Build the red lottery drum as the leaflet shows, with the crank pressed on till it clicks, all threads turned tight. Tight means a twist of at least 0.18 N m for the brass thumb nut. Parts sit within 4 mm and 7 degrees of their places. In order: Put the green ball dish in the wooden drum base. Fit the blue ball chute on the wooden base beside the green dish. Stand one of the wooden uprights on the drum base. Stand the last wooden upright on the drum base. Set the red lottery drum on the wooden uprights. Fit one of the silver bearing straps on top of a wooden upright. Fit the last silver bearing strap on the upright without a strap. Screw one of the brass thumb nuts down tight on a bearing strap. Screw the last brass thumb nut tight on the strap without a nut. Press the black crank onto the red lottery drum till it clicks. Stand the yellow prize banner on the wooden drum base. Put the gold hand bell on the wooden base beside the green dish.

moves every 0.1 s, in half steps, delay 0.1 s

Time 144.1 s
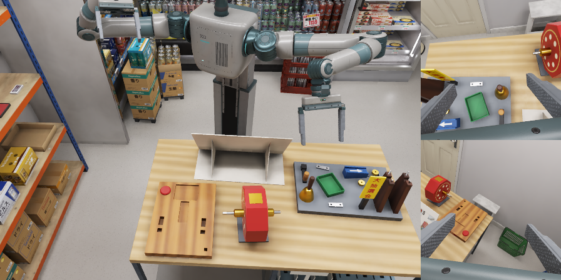C546 R409653533518551416407480468128e347681617 L597721457508583445400506494128e657672546

L542516525503482503500e510512528
L537516524504484505500e510516525
L535516523504484505500e509514524
L532512523503486503500e508514522
L526514522503486503500e507514518
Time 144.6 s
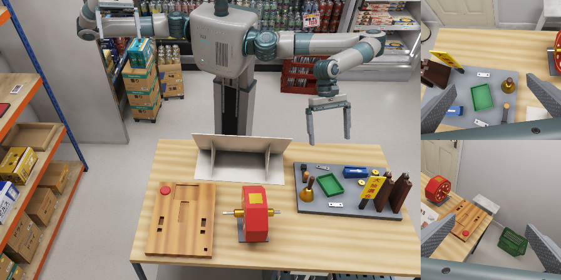C546 R409653533518551416407480468128e347681617 L607725462512585449402503481128e660675554

L522512521503488503500e506510516
L520510518501490504500e503512513
L517510514501492502500e505510512
L513508513501494502500e504512507
L509506511501496502500
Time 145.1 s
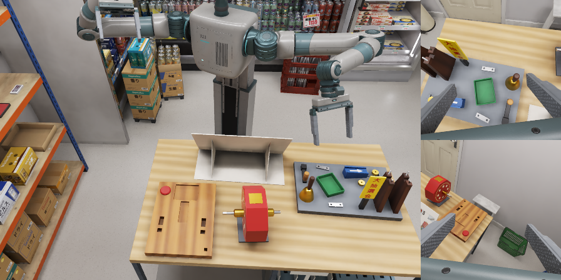C546 R409653533518551416407480468128e347681617 L611727465514586451403501474128e661677558

L506502508
L504500505500498500500
L501498504500498500500
hold
L500498503
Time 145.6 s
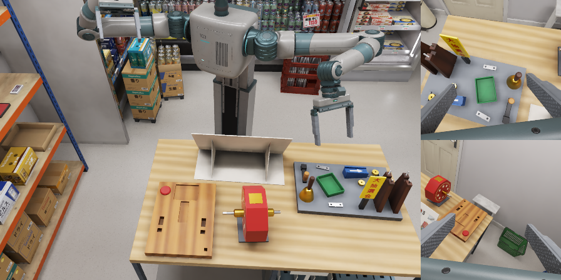C546 R409653533518551416407480468128e347680617 L612728466514586451404500472128e662678559

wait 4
Le502516496
Le502530493
Le502540490
Le501538489
Le500536487
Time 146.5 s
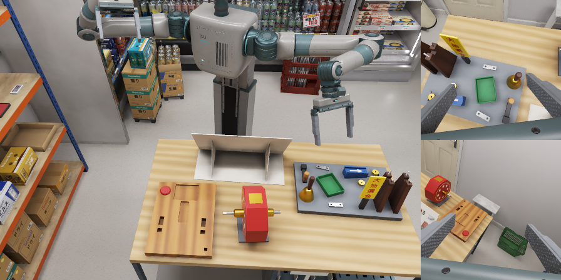C546 R409653533518551416407480468128e347681617 L612728466514586451404500472128e662682558

Le500538487
Le500538487
Le497536490
Le495534488
Le497536487
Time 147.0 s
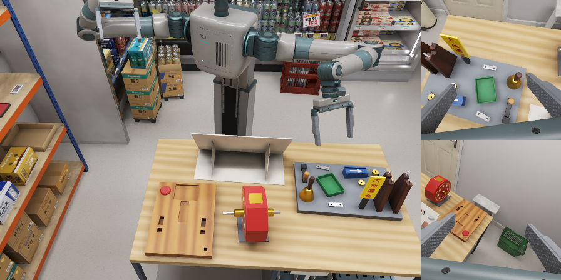C546 R409653533518551416407480468128e347681617 L612728466514586451404500472128e662689556

Le496538485
Le496538485
hold
hold
hold
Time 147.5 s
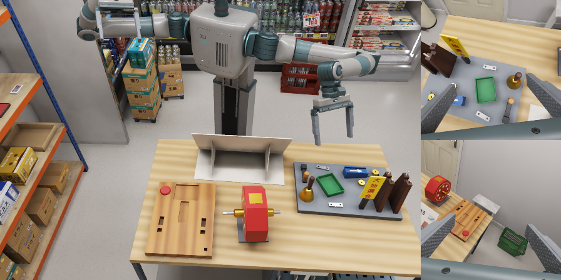C546 R409653533518551416407480468128e347681617 L612728466514586451404500472128e661697554

hold
L504518505500500500482
L508540504
L513570503e506512529
L517590502e508518538
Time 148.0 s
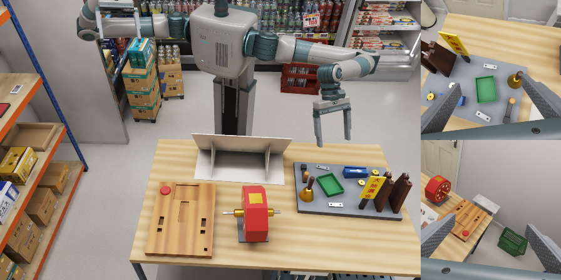C546 R409653533518551416407480468128e347681617 L613732466514586451404500472110e661697555

L521606503
L523616502
L521616503
L521610503e505510525
L519598505
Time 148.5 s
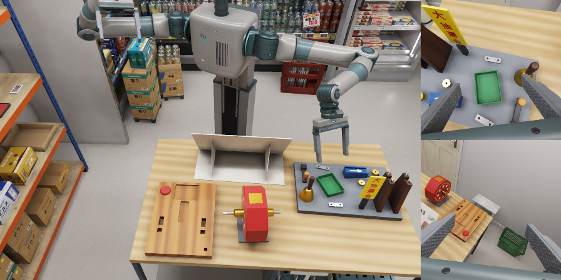C546 R409653533518551416407480468128e347681617 L617759465515586451404500472110e662700563

L517588504498500501500
L515580503
L514576504
L513564503e499510498
L510550502
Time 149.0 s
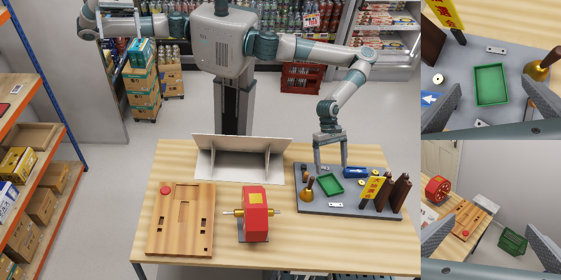C546 R409653533518551416407480468128e347681617 L621777466514586451404500472110e663701564

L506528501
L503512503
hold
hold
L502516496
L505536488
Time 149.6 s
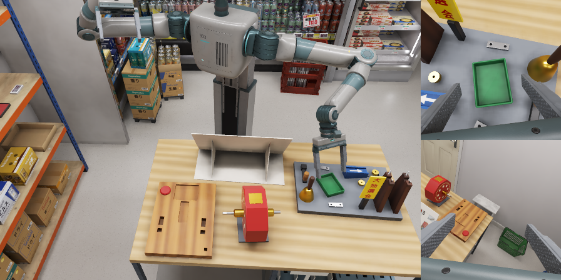C546 R409653533518551416407480468128e347681617 L622781466514586451404500472110e662702564

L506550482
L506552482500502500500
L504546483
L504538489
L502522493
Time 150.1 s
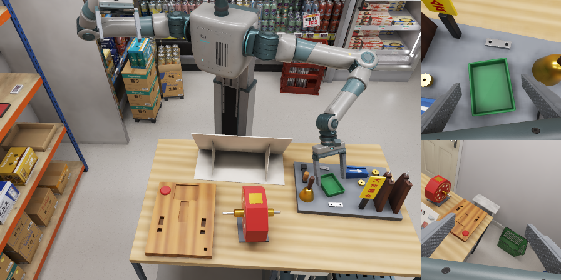C546 R409653533518551416407480468128e347681617 L623790462514586451404500472110e661702559

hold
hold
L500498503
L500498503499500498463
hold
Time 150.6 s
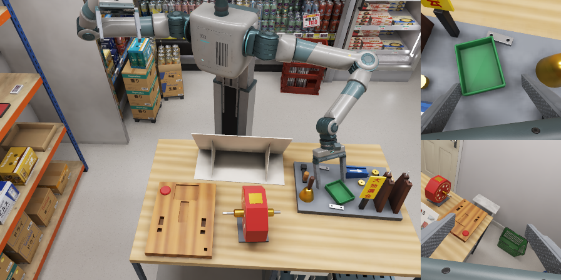C546 R409653533518551416407480468128e347680617 L623794461514586451404500473110e661702556

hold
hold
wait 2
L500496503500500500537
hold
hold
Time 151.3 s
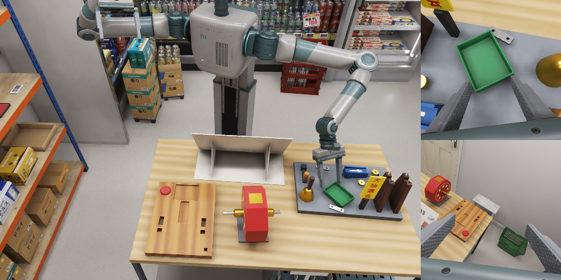C546 R409653533518551416407480468128e347681617 L623794461514586451404500473100e661702556

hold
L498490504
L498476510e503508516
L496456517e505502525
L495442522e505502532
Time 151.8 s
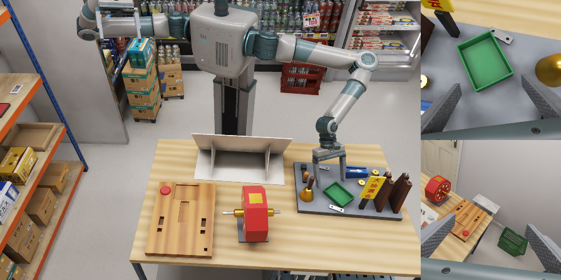C546 R409653533518551416407480468128e347681617 L623792461514586451404500473110e661702557

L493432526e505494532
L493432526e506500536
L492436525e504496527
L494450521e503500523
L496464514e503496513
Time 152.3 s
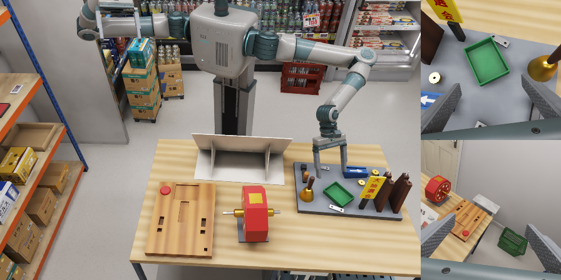C546 R409653533518551416407480468128e347681617 L622779466514586451404500473110e663702565

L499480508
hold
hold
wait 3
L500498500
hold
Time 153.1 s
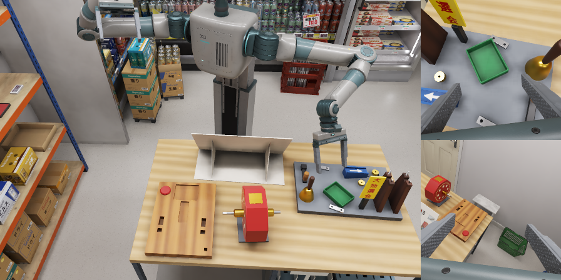C546 R409653533518551416407480468128e347681617 L621775468514586451404500473110e663702567

hold
hold
hold
L502502490500492500500
L508508478500486500500
L514514457500476500500
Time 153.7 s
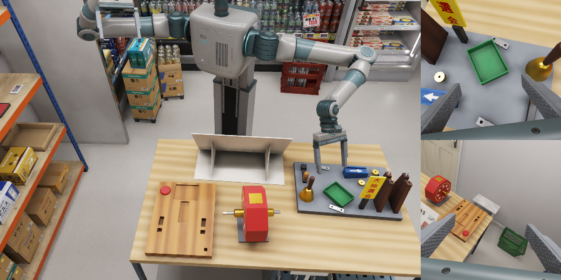C546 R409653533518551416407480468128e347681617 L622776466516586451405500469110e663701564

L518518446498470501500
L520518442497466500500
L518518449499468498500
L514514460499474498500
L511508470499482498500
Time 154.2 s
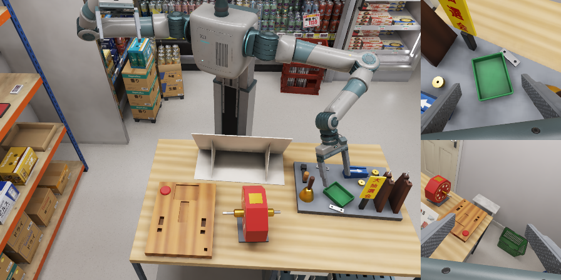C546 R409653532518551416407480468128e347681617 L626780454526586456414500449110e659700548

L507504484
hold
L500498500500498500500
hold
hold
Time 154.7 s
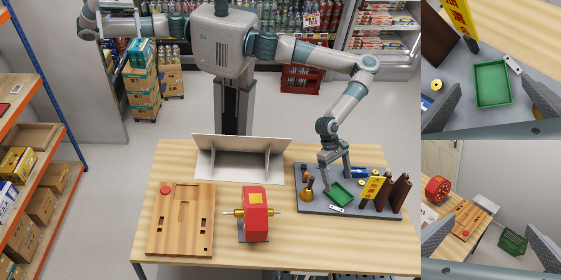C546 R409653533518551416407480468128e347681617 L627781452529585457417500445110e658699545

L503516497
L508536491e491486474
L513550487500498500500e489478465
L511552485e487474459
L508546488
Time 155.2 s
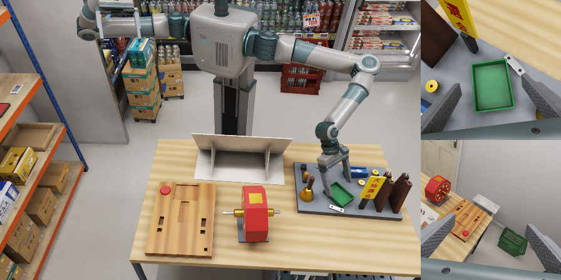C546 R409653533518551416407480468128e347681617 L628787450529585457417500444110e657697542

L508538491
L505522493498500501500
hold
hold
hold
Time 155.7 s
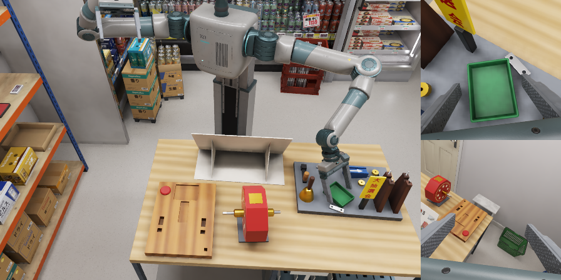C546 R409653533518551416407480468128e347681617 L629794448529585457417500444110e655695536

L498498504500500500463
hold
hold
L500496503
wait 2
L500496503500500500490
L498494501
L498476501
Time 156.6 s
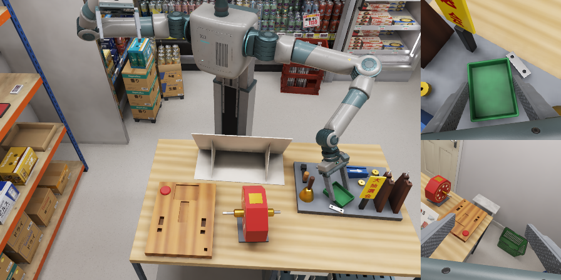C546 R409653533518551416407480468128e347681617 L629794448529586457417500444079e655695537

L498452501
L494422502500502500500
L490402503500506500500
L480392504499510498500
L471392503499514498500
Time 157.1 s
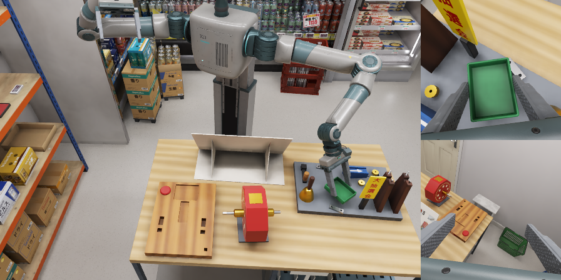C546 R409653533518551416407480468128e347681617 L628781448528586457416500446079e658695543

L454392501499520498500
L438392500499528498500
L420396501497536500500
L408406501496542498500e498504494
L400418502496544498500
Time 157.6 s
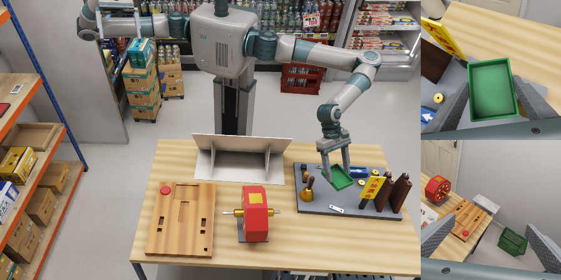C546 R409653533518551416407480468128e347681617 L618760448521585452408500460079e658694545

L395430501497546497500
L389442503499546498500
L384450504499546498500
L380460505502546499500
L377468508503548497500
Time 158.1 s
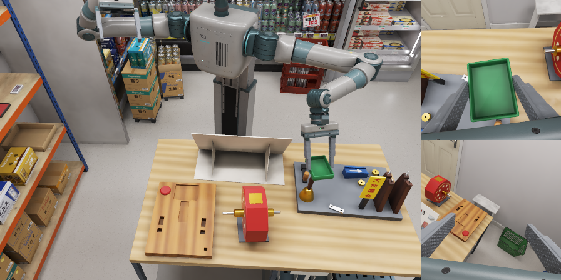C546 R409653533518551416407480468128e347681617 L595745448505584446400501493079e656693539

L370480509503548497500
L364488511503546497500
L361498511505546496500
L360506512506544495500
L361512513507544496500
